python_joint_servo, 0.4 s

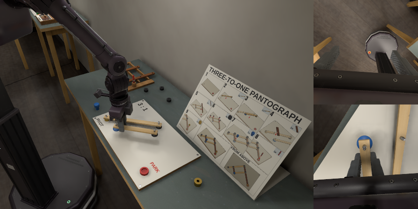R joints 71 132 -130 102 -34 3 -43, 4 -579 62, 1 0 -100, 99 16 1, 19. L joints -30 130 35 115 -72 30 142, 430 291 355, 0 0 -100, 0 -100 0, 110. Torso joints 889. Base. Camera -608 -982 704, 74 31 -60, 38 -93 -1
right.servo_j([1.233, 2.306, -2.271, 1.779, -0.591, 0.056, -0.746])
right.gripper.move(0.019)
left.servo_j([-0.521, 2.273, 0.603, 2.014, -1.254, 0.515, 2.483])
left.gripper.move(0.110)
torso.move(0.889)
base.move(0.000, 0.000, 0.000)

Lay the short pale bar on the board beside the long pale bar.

right.servo_j([1.278, 2.271, -2.331, 1.741, -0.572, 0.041, -0.746])
right.gripper.move(0.000)
left.servo_j([-0.520, 2.271, 0.602, 2.016, -1.255, 0.514, 2.484])
base.move(0.000, 0.000, -0.001)
